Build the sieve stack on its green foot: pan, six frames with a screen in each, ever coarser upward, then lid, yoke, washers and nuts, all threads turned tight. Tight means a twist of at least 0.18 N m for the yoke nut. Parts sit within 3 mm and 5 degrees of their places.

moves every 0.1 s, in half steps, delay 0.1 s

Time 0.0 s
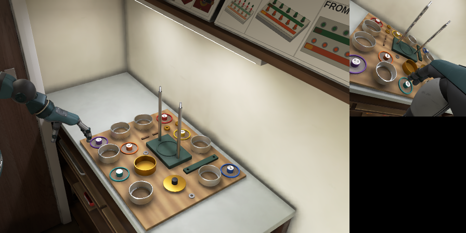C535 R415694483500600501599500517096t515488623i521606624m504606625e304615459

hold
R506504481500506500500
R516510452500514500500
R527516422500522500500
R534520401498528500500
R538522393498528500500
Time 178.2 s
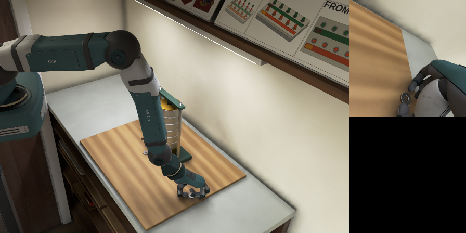C535 R522732454500600500600500498013t517527607i517567608m506544574e468595452

Rt500502500i501495500
Rt500497500i501495500
Ri501495500
Ri501495500
Ri500495500
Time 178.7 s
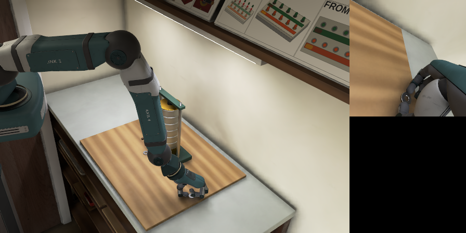C535 R522732454500600500600500498011t517526607i518561608m506544574e468595452

Ri500495500
Ri500495500
Rt500501500i500499500
Rt500504499i500498499m500500499
Rt500505498i501498498m500500497
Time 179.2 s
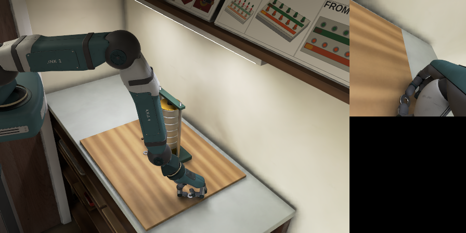C535 R522732454500600500600500498010t517525607i518558608m506544574e468595452

R500500498i501496498
R500492498t500503499m500500497
R502484500m500500497
R502480500m500500497
R499474506
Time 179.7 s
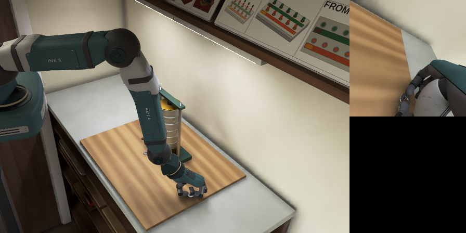C535 R522730454500600500600500498008t518528607i519559608m506544569e468592452

R496462517500498500500m500500497
R491446529500494500500
R489426540500492500500
R487414546500490500500t499502498m500501498
R488410550500490500500
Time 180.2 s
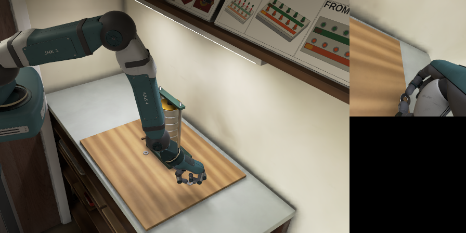C535 R520715461501600500600499502008t518528607i519559608m506544566e463577457

R488410552500490502500
R486410552500490502500
R486410552500488502500
R486410550500488500500
R486410552500490500500
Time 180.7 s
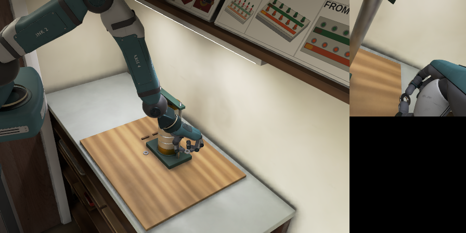C535 R516691474500600500599500513009t518528607i518559609m506545565e450556463

R486412554500490502500
R486412554500488502500
R485414556500488502500
R485420558500488500500
R485438556500488500500
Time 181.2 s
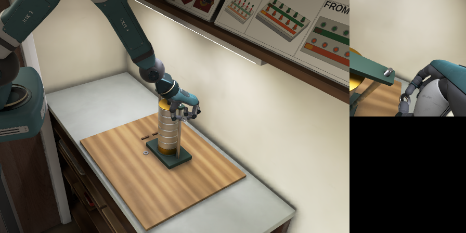C535 R512667488500600500597500523009t518528607i518559609m506545565e435542466

R484464550500490500500
R487492542500492502500
R491506527500494502500
hold
R498500504
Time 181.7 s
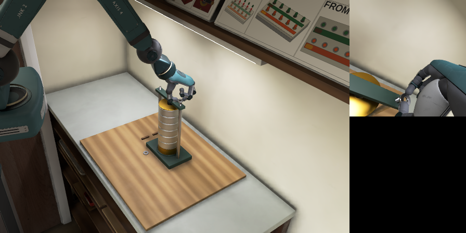C535 R509662498500600500595500531009t518528607i518559609m506545565e431540469

hold
R500500502
R502502502
R504506503
R504510503
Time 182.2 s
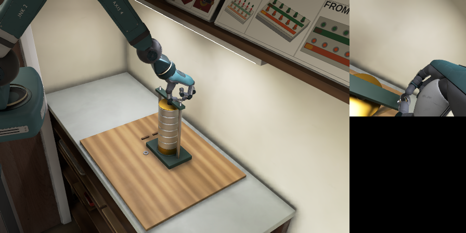C535 R509662498500600500595500531009t518528607i518559609m506545565e432540469

R504512502
R502514502
R500516500
R500514500
R500508500
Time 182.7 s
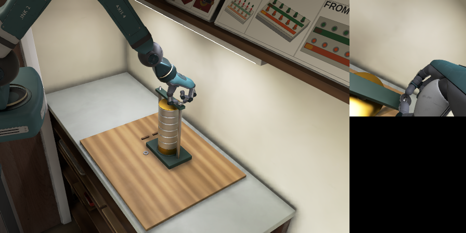C535 R510666499500600500595500531009t517528607i518559609m506545565e434542470

hold
hold
Rt499501499i500497498
Rt499500500i500499500
Rt500498500i500502500
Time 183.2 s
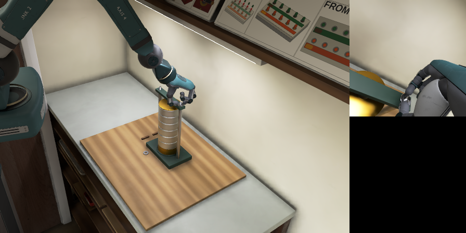C535 R510666499500600500595500531009t517528607i518559608m506545565e434542470

R500500500t500495500i500505500
Rt500493501i499511500m500499502
Rt500498500m500499505
Ri499505499m500499507
Rt500502499m500500506
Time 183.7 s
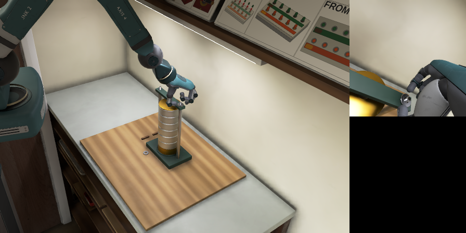C535 R510666499500600500595500531018t517523607i517569609m506544568e434542470

R500492500m500500505
R500480500
R500478500t500501500
hold
R500496500
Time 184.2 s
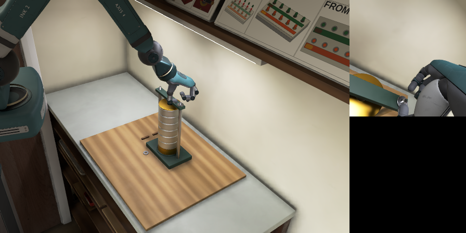C535 R510663499500600500595500531017t517524607i517569608m506544574e432541470

hold
hold
Rt500500501i499501502
Rt501494509i498508511
Rt502481517i498522517
Rt499470515i499529513
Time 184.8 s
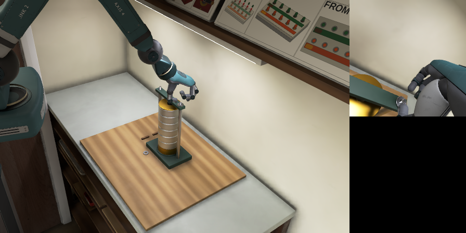C535 R510663499500600500595500531022t518521612i515575615m506544574e432541470

Rt498470507i501523505
Rt499482500
Rt498493499i500506499
Rt499497499
hold
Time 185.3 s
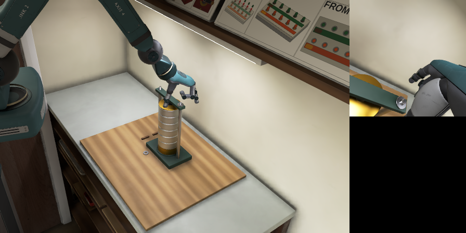C535 R510663499500600500595500531070t515489623i515605624m506544574e432541470

hold
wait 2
R475488507502496496500t500506501i500497501
R449478512503494494500t500518502i500489502
R426480503503494494500i500489501
R414492490503498494500t499514500i500487500
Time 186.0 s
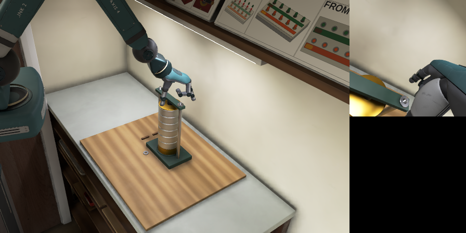C535 R503660500503600501594497533057t516499624i515598626m506544574e425536469

R415512480504500498500t500512500i500489500
R420534473502502502500t500514500i500488500
R431560476501502506500t500508500i500488500
R440580483499502510500t500504500i500489500
R453592498495498513500t500502500i500495500
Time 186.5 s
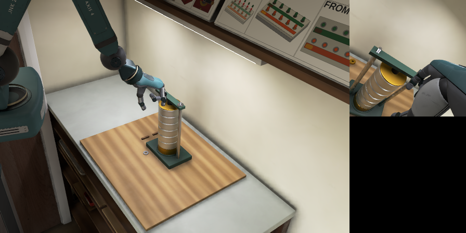C535 R482668495503600503595496532029t515517625i515579625m506544574e425536469

R463598512493492513500i500496500
R473598523493490513500t500503500
R478600531493488513500i500495499m500500499
R484600534493488513500t500500499i500499500m500500501
R488600536493488511500t500501500
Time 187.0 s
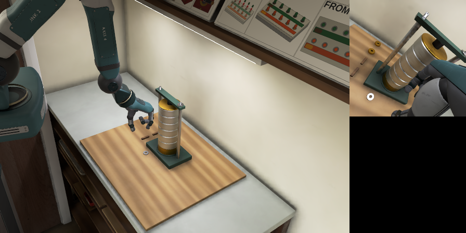C535 R473695499491600497591509540023t515519625i515572625m506544574e444555482

R494598533493488511500m500500501
R498592531495490509500
R498574520497494506500
R499554512
R500528504500498500500
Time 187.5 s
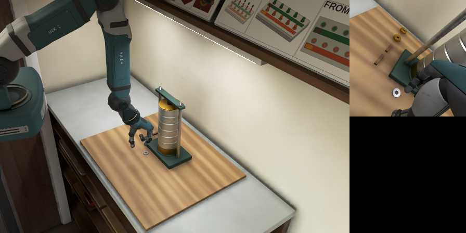C535 R472718506483598491586519546023t515520625i515574625m506543575e453574491

hold
hold
hold
R500508500
R500518500
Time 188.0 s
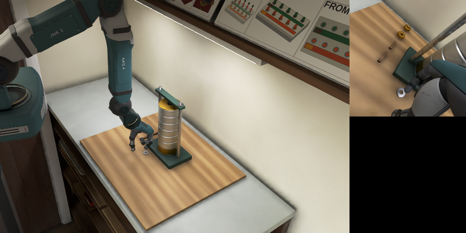C535 R472721506483598491586519547023t515520625i515574625m506543575e453576492

R500524500500502502500
R500524500
R500516498500500500500
R500508500
Ri500501500
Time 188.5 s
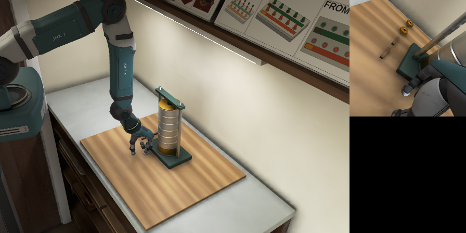C535 R472726506483598491586519547023t515520625i515572625m506543575e455581492

R498502498
R496502497i500502500
R493502491
R481502480500502500500
R472504471500504502500
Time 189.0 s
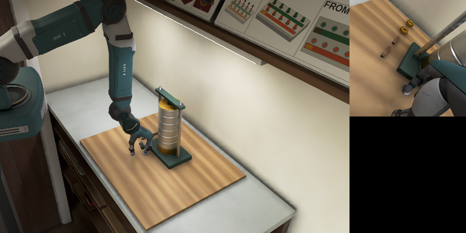C535 R470726505484598491587518546024t515520625i515575625m506543575e455581492

R468504466498504502500
R468504466498504502500i500498500
R477504477i500497500
Ri500496500
Ri500495500
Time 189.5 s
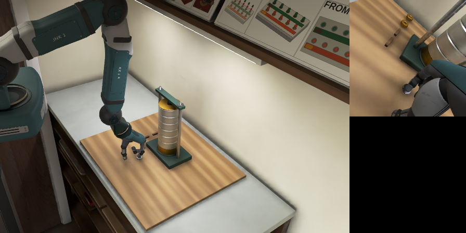C535 R465726499483598492588518544025t515520625i515577625m506543575e456581490

Ri500495500
R497502494i500495500
R497492494i500495500
R498482496
R498484498i500500499
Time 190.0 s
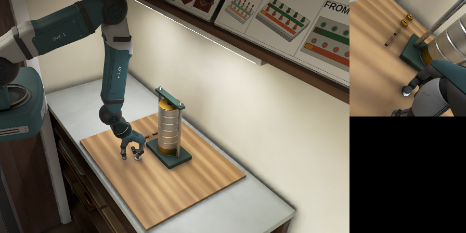C535 R464724498483598491588519544022t515520625i515571626m506543575e455579490

R500492500i500502500
hold
hold
Ri500501500
Rt500496501i500505501
Rt500488501i500514501
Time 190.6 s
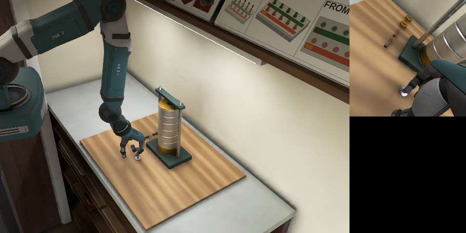C535 R464723498482598491588520544024t515519625i515574626m506543575e455578489

Rt500477501i500525500
Rt500474498i500525498
Ri500515497
Rt500489497i500508498
hold
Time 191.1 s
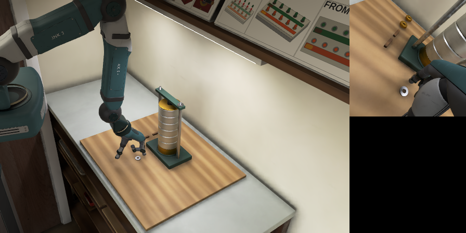C535 R464723498482598491588520544066t515491624i515601625m506543575e455578489

hold
hold
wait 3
R508498503503500494500t500515501i500488501
R515496506508500485500t500517500i500487501
R519498508510500481500t500515497i500488498
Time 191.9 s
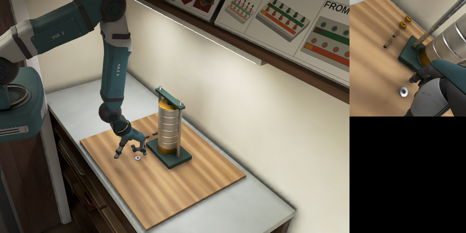C535 R466723499486599493588516544059t515495624i515597626m506543575e455579489

R521502508510500481500t500510492i500490489
R517512506508500483500t501512484i501488482
R509522505507500489500i501490485
R504516503t500511490i501490492
Rt499501499i500501501
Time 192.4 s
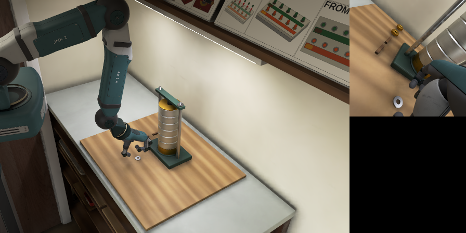C535 R470726501500600500590500544030t517515609i516577608m506543575e458586490

Rt500504498i501498499m500500497
R500500498500500500500t501504499i501496499m500500499
Rt500501499i500498499
Rt500503500i500496500m500500501
Rt500499500i500499500
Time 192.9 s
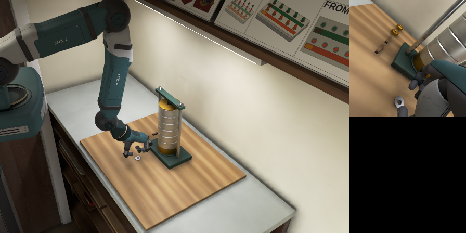C535 R470726501500600500590500544022t516521607i517573608m506543573e458586490

Rt500502499i500496499m500500498
Rt500499500i500499500m500500501
R500504500t500502500
R502510498t500502500i500499500m500500501
R502516498t500501500i500501500
R502524500t501501500
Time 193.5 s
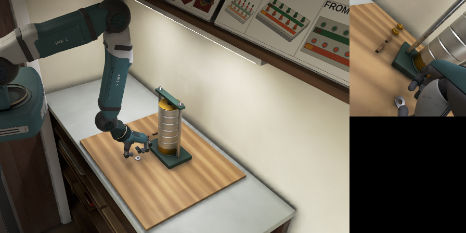C535 R470727501500600500590500544018t516523606i517570607m506543574e458588490

R500528500i500501500
R500522500
R500512500
hold
hold
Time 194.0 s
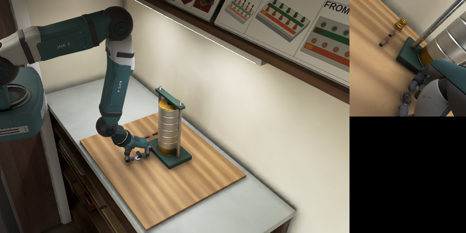C535 R471732501500600500590500544018t517524606i517571607m506544574e459592491

R500504500500500500500t500505500i500496501
hold
Ri500496501
Ri500495500
hold
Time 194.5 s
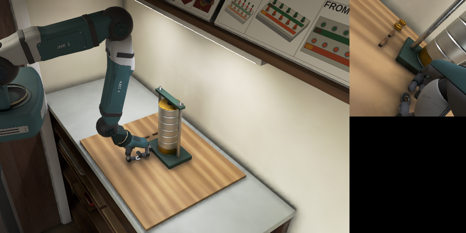C535 R471732501500600500590499544012t517528606i517568607m506543574e459592491

Rt500497500i501495500
Rt500496500i501496500
Ri500496501
Ri500496501
Ri500496501
R496504497i501495500
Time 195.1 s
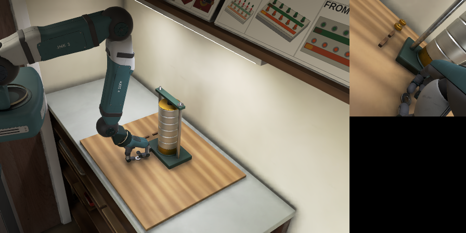C535 R471732501500600500590499544013t517525606i518563608m506543574e459592491

hold
Rt500501500i500499500
Rt500504499i500498499m500500498
R496500498i500497499m500500497
R498492498t500503499m500500497
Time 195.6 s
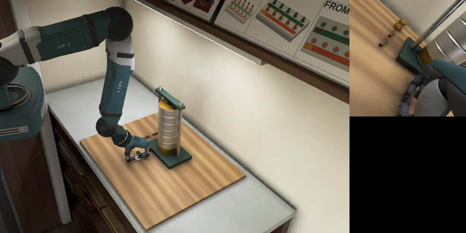C535 R471732501500600500590500544009t517528606i518560607m506543572e459592491

R500484498t500503500i500497500m500500497
R500480498i501497499m500500497
R500470502i501496498m500500497
R503454506t501503499i501495498m500500497
R505430511500498500500m500500497
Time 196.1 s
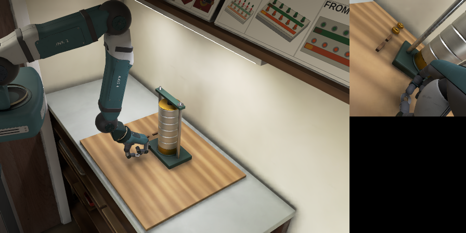C535 R471725501500600500590500544007t517529607i518560608m507544567e457585490

R508408515500498498500
R508394517502496498500
R508388517t499502498m500501499
R510388519500496500500
R510388519
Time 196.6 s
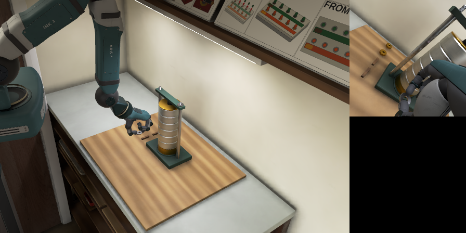C535 R473697506502600501588498547007t518530607i518560608m507544565e444557486

R515390520500498500500
R517392524500498500500
R526396531500496500500
R537402538
R548418547500496502500
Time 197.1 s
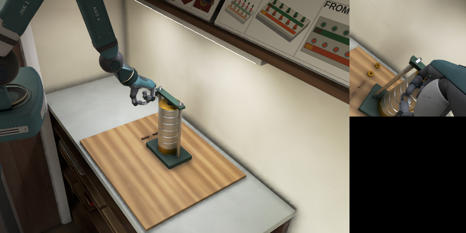C535 R479669513502600501587498549007t518530607i518560608m507545565e423537476

R555440554498494502500
R551470552
R537498540500496502500
R521510526
R509508511
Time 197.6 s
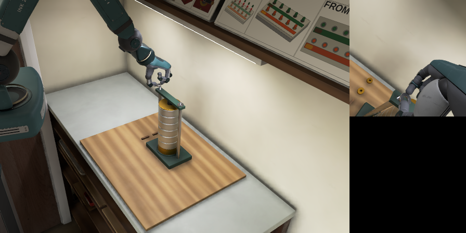C535 R490662524500600500585500552007t518530607i518560608m507545565e424538478

hold
hold
hold
hold
R502502502
R502506502
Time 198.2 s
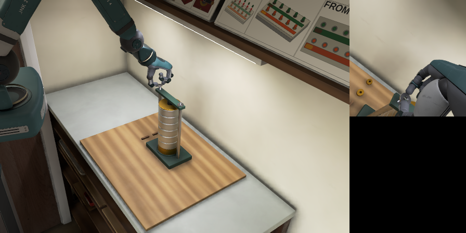C535 R491662524500600500585500552007t518530607i518560608m507545565e424538479

R502510502
R500512500
R500514500
R500516500
R500510500
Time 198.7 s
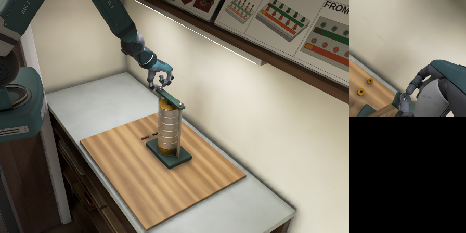C535 R491666525500600500585500552007t518530607i518560608m507545565e426540480

hold
hold
hold
Rt499502498
Rt499501499i500497499
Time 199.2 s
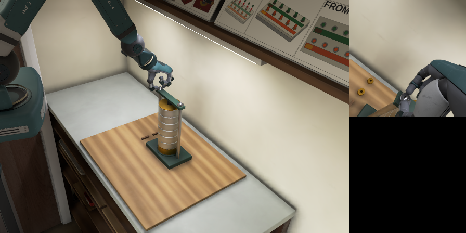C535 R491666525500600500585500552007t518530607i518561608m507545565e427540480

Rt501500500i500499500
Rt500498500i500502500
Rt500495500i500505500
Rt499493500i499509500m500499502
Rt499497499i499507499m500499505
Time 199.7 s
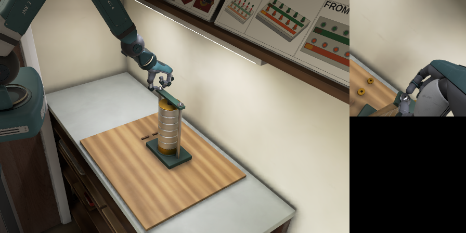C535 R491666525500600500585500552014t517525607i518565609m507544565e427540480

Rm500500506
Rm500500506
R500492500m500500505
R500480500
R500478498
